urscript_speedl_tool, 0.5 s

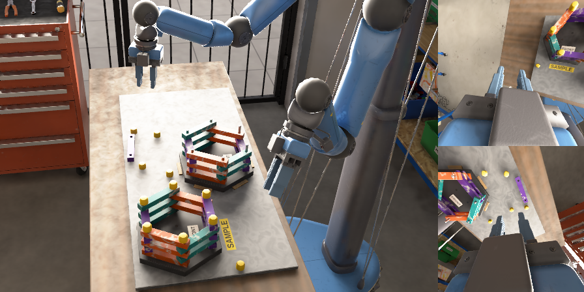R -188 856 1389, -3 100 -3, -99 -3 14, 32. L 155 793 858, -33 84 -43, -19 39 90, 32. Base. Camera 2020, 3 62 78, 100 -4 0

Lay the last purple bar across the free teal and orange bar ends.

speedl(in_tool([-0.019, 0.125, -0.012, 0.06, -0.05, -0.45]), a=5) # right
rq_move(168) # right
speedl(in_tool([0.000, 0.000, 0.000, 0.00, 0.00, 0.00]), a=5) # left
rq_move(168) # left
set_base([0.000, 0.000, 0.000])
